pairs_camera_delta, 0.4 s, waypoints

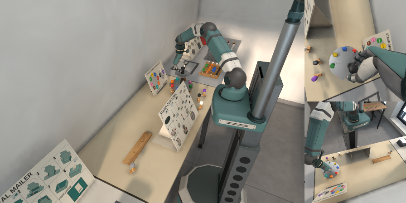R 246 -269 1813, 58 57 58, -79 56 24, 38, tips 15 20 124, 24 73 126, 7 74 126. Base. Camera 1139, 1 -79 -61

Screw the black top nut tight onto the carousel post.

position x=+1 y=+1 z=-2 rotation rx=+0.1 ry=-42.2 rz=-32.1 grip=-7 thumb thumb_x=+0 thumb_y=+5 thumb_z=+0 index index_x=+0 index_y=-5 index_z=+0 middle middle_x=+0 middle_y=-6 middle_z=+0 | base forward=+0 left=+0 turn_left=+0.0
